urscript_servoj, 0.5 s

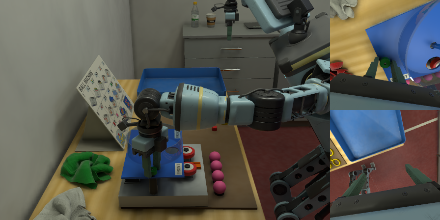R joints 39 119 7 104 122 -97 15, 380 -486 290, 0 0 -100, 0 -100 0, 110. L joints 134 52 -102 51 97 -94 153, 600 537 136, -1 0 -100, -43 -90 0, 34. Torso joints 349. Base. Camera 413 1374 728, 15 -89 -42, -99 -16 -3
servoj([0.6769, 2.0708, 0.1246, 1.8070, 2.1233, -1.6973, 0.2684]) # right
rq_move(0) # right
servoj([2.3353, 0.9154, -1.7817, 0.8971, 1.6949, -1.6332, 2.6721]) # left
rq_move(175) # left
set_torso([0.349])
set_base([0.000, 0.000, 0.0000])

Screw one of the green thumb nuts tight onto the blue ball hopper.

servoj([2.3319, 0.9149, -1.7735, 0.8955, 1.6903, -1.6373, 2.5714]) # left
rq_move(208) # left
